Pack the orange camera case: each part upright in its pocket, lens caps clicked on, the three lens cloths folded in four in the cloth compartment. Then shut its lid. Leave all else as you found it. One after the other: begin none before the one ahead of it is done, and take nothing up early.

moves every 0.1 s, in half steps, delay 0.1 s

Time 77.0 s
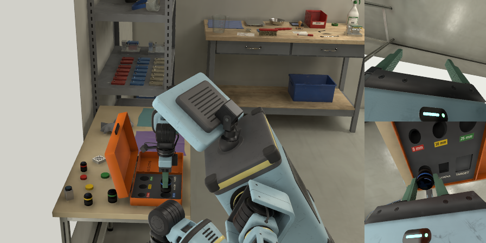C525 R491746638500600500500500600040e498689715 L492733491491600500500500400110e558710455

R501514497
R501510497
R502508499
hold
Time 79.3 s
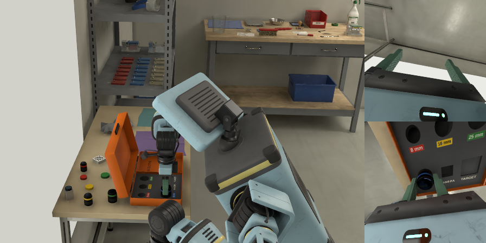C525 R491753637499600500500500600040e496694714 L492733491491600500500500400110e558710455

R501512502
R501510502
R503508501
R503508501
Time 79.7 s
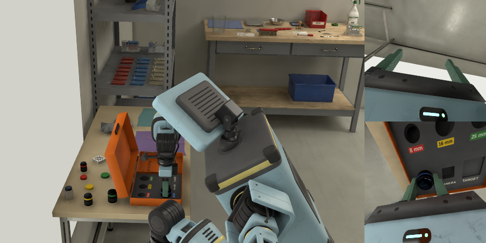C525 R491755638499600500500500600040e496695714 L492733491491600500500500400110e558710455

R503510501
hold
hold
R501506502
R501504502500500500518
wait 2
R500500500
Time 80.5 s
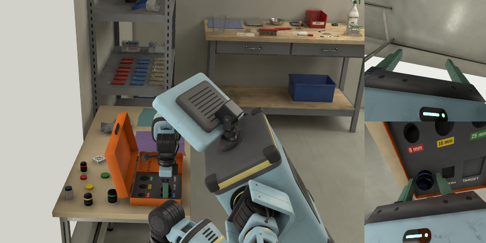C525 R491756638499600500500500600058e496695714 L492733491491600500500500400110e558710455

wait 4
R500498500
R500494500
R500486500e503486498
R500474500e505482501
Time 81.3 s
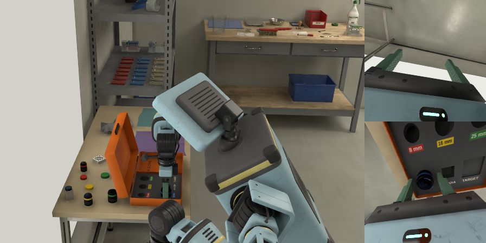C525 R491755638499600500500500600058e496695714 L492733491491600500500500400110e558710455

R499464498e506476499
R499454498
R500450500
R500454500
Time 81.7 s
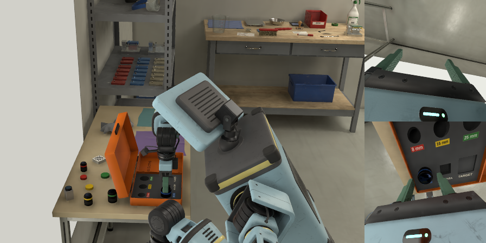C525 R491749638499600500500500600058e497690714 L492733491491600500500500400110e558710455

R498458501
R497470499
R500482500
R500492500
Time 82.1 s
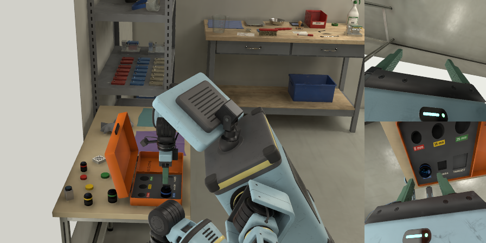C525 R491739638499600500500500600058e499687714 L492733491491600500500500400110e558710455

R500498500
hold
hold
R500498500 L500496500
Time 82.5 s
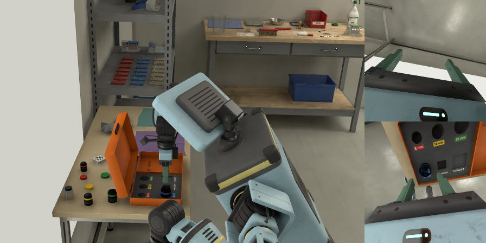C525 R491738638499600500500500600058e499686714 L492733491491600500500500400110e558710455

R500488500e492512498 L500488500e503486501
R500476500e487516498 L500476500e504470500
R500464500e488508495 L500464500e505460501
R500456500e492494495 L500454500498500501500e504452500
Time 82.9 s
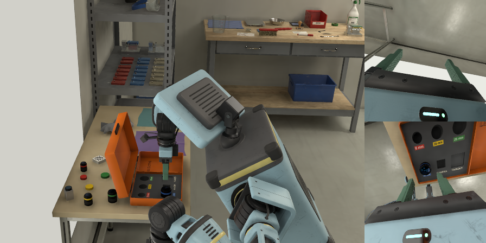C525 R491734638499600500500500600058e497688714 L492729491491600500500500400110e559707455

R500446500e494484494 L502444499e503446501
R500438500501500502500e495480491 L502438499501500502500e500446500
R500440500e498474492 L500440500501500502500e500450500
R501450497e501470495 L500450500e500450500
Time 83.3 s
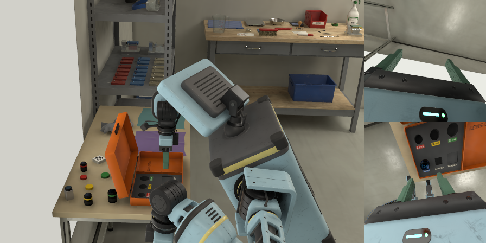C525 R491722638498600500500500600058e496685713 L492717491490599500500500400110e559696455

R501452497e504468495 L500452500e501450502
R500454500e507466496 L500452500e503450501
R501456502e511466498 L500454500e504450500
R500452500499500503500e512464497 L502452499e505450501
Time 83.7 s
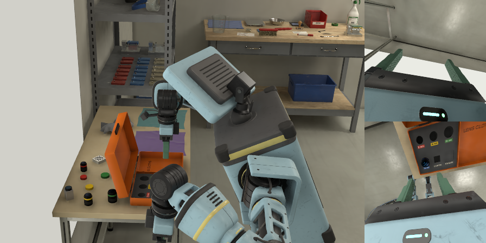C525 R491711638498600500500500600058e497678712 L492706491489599500500500400110e559685455

R500454500e514462496 L502454499499500503500e505452501
R502458499e514466496 L500458500e505456501
R502464499e514470496 L500464500500500500500e503460501
R500464500e516470495 L500462500e501462502
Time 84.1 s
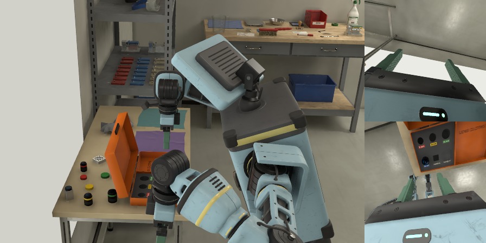C525 R491701638497600500500500600058e500670711 L492696491488599500500500400110e560675456

R500466500e519472496 L500464500e499466503
R500466500e522472494 L500466500e499468503
R500472500e526474494 L500474500499500498500e500470504
R498484501501500497500e528480493 L498484501e499474505
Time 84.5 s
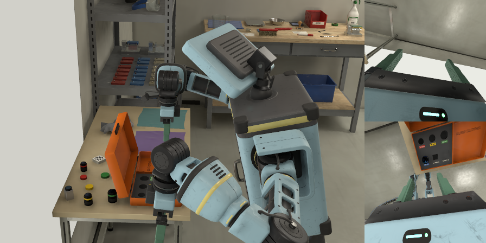C525 R491695638497600500500500600058e504664710 L493690491489599500500500400110e560667456

R497498499500500496500e517498493 L497496499500500496500
R497506499e502512496 L497506499
hold
hold
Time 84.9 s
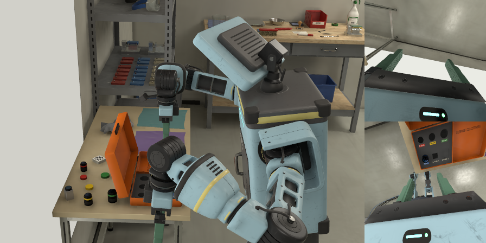C525 R491694638500600500500500600058e507663709 L492689491492600500500500400110e559664457

hold
hold
E506499
E525496
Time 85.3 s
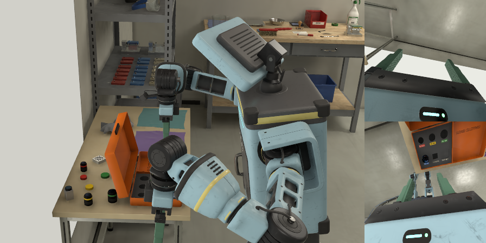C525 R491693637499600500500500600058e507663709 L492688491491600500500500400110e559665457

E554492
E586487
E616482
E638479
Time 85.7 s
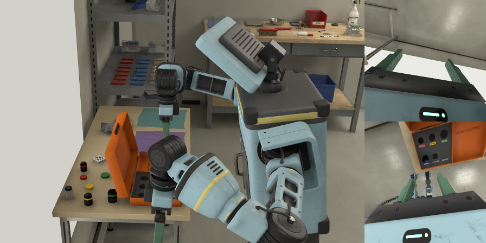C525 R491693638499600500500500600058e507663709 L492688491491600500500500400110e559665457

E654476
E660475
E655476
E641478
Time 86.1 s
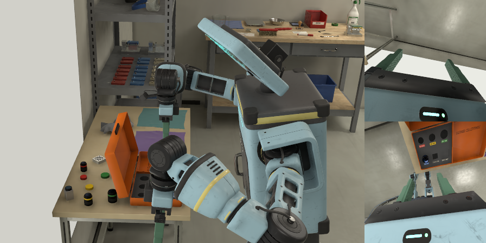C525 R491693637499600500500500600058e507663709 L492688491491600500500500400110e559665457

E620482
E590486
E556491
hold
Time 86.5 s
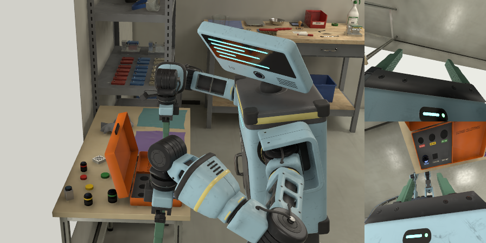C525 R491693638499600500500500600058e507663709 L492688491491600500500500400110e559665457

hold
hold
hold
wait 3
B500500498
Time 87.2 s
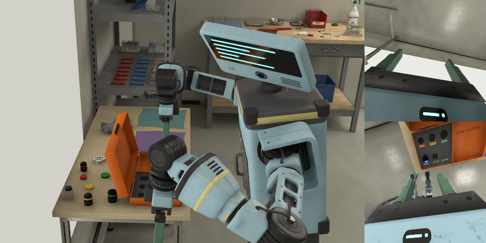C525 R491693638499600500500500600058e507663709 L492688491491600500500500400110e559665457

B499501493
B498502486
B497503480
B497505474
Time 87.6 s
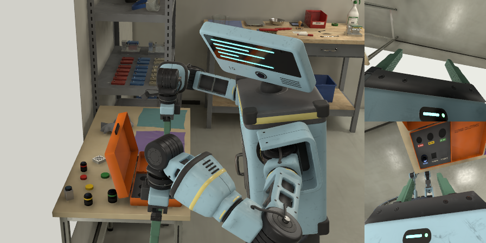C525 R492693640499600500503500600058e510663710 L489688493491600500497500400110e557665457

B496506467
R500500500 B495506462
B495507457
B495508451
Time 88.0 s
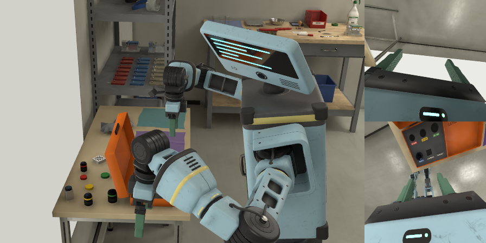C525 R499693646499600500513500599058e522663714 L481688500491600501487500401110e545665458

B494509446
B493510441
B492511437
B492511433
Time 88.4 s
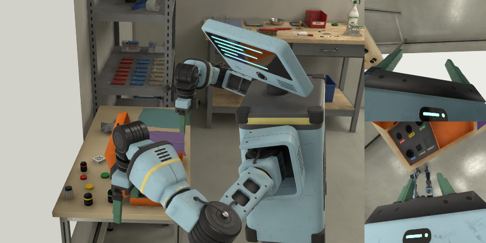C525 R508693654499600500527500596058e543663718 L469688512492600503473500404110e525665461

L500500500 B492512428
B492512425
B491513423
B491513421
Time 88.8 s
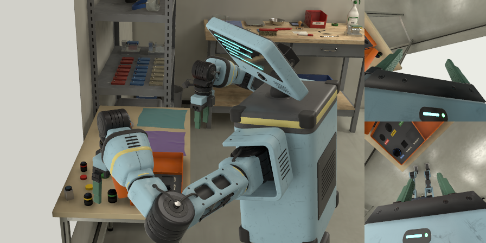C525 R524693662499600500547500588058e572663718 L456688532492600504453500412110e500665471

B490514418
B490514417
B490514416
B491515414
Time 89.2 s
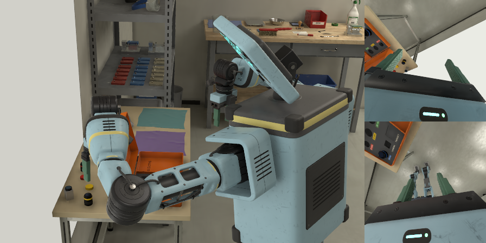C525 R547693668499600500569500572058e604663710 L446688562494600506431500428110e474665488

B491515413
B490514414
B490514416
B490514416
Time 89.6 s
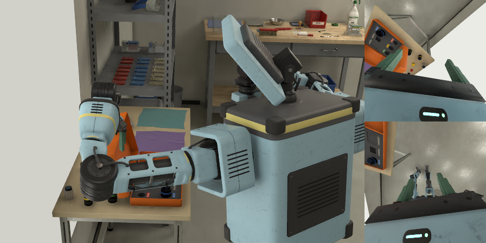C525 R569693668500600501585500552058e635663694 L444688591496600508414500448110e452665512

B491514417
B491514420
B491513422
B491512425
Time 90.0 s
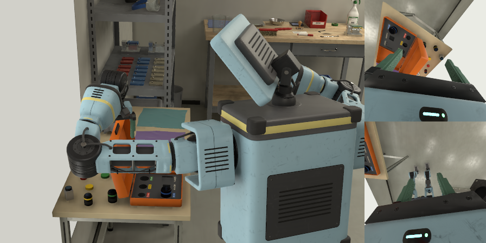C525 R589693662500600501596500529058e660663671 L449688618498600508404500471110e438665540

B492512429
B492512433
B492511436
B493510440
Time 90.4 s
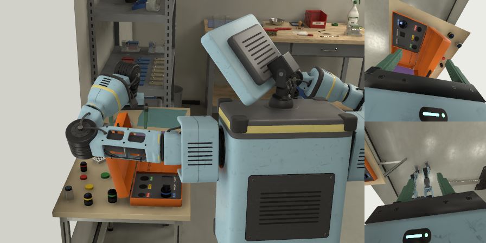C525 R603693655500600501599500511058e676663647 L458688638499600509401500489110e431665567

B494509446
B494508451
B495507455
B495506461
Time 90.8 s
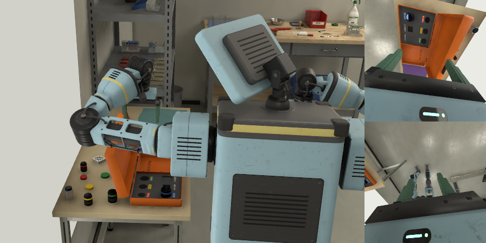C525 R616693645500600501600500493058e685663626 L469688655501600509400500508110e430665588

B496505467
B497504473
B498504479
B498503486
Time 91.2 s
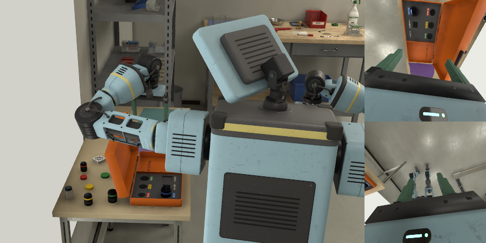C525 R621693639500600501599500483058e689663613 L477688663502600509401500517110e432665601

B499501492
hold
B500501500
B500503500
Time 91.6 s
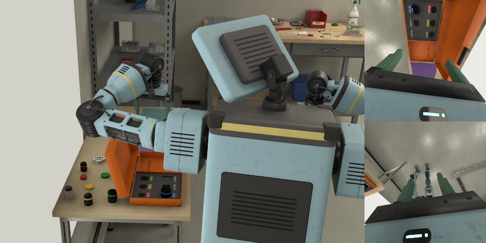C525 R622693638500600501598500481058e690663609 L478688664502600509402500519110e432665605

B500504500
B500505500
B500506500
B501507500
